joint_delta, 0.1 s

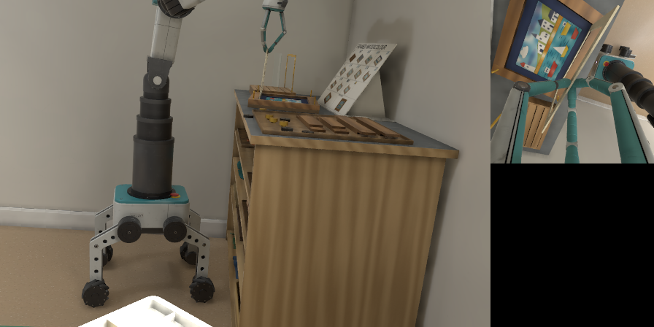R joints 128 45 -108 115 -64 86 83, 406 -110 1009, -6 3 -100, -95 31 6, 0, tips 0 -9 199, 4 2 199, -5 2 199. Torso joints 271. Base. Camera -105 -1951 1016, 24 94 -23, 97 -22 8

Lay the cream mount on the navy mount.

R440491489364554546380507t500515494i489486493m510489494 B500500500
